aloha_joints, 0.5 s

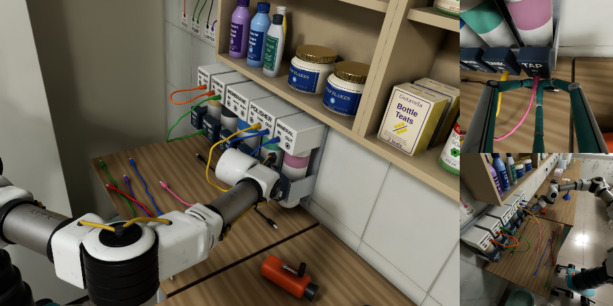R joints 116 66 -118 90 -79 37 -46, 723 -306 109, 64 28 -72, -22 -83 -52, 8, tips 0 -13 197, 6 6 197, 1 8 193. Torso joints 288. Base. Camera 126 -899 780, 51 67 -54, 82 -57 8
[2.021, 1.154, -2.055, 1.571, -1.382, 0.653, -0.798, 0.04, 0.000, -0.013, 0.197, 0.006, 0.006, 0.197, 0.001, 0.008, 0.193, 0.288, 0.000, 0.000, 0.000]

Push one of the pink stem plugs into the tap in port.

[2.023, 1.126, -2.079, 1.533, -1.347, 0.632, -0.824, 0.22, 0.000, 0.017, 0.184, -0.026, -0.015, 0.177, 0.026, -0.014, 0.178, 0.288, 0.000, 0.000, 0.000]
